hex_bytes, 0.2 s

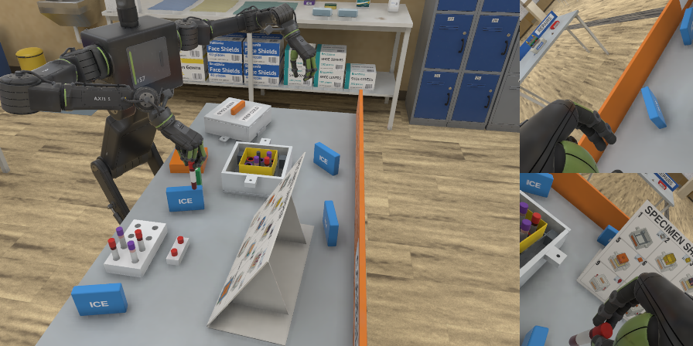R -207 655 1010, -2 100 0, 98 2 -20, 9, tips 15 33 124, 24 56 126, 6 59 125, -10 42 56, -22 42 51. L 145 569 1456, 0 100 0, -77 0 64, 30, tips 15 -24 125, 23 -69 126, 6 -69 125, -10 -40 66, -22 -39 59. Base. Camera 865, -1 57 82, 100 1 0

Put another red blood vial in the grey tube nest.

9ED93B7B480D7F77FEFFF8008008008008008008008008008008008008008008007FC7FE802800800800AEE800800800800800800800800800800800800800800800800800800
